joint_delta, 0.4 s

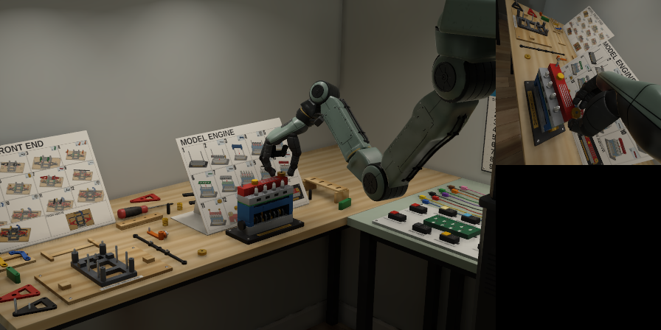R joints 11 33 96 29 -103 -41, 691 -7 990, 0 -1 -100, 73 68 -1, 34, tips 20 30 149, 31 82 149, 8 83 150, -13 49 80. Torso joints 645. Base. Camera -873 1419 1648, 74 -61 -29, -64 -77 0

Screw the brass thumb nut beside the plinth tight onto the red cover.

R506510480523492470499t500501499r500499500 B500500500
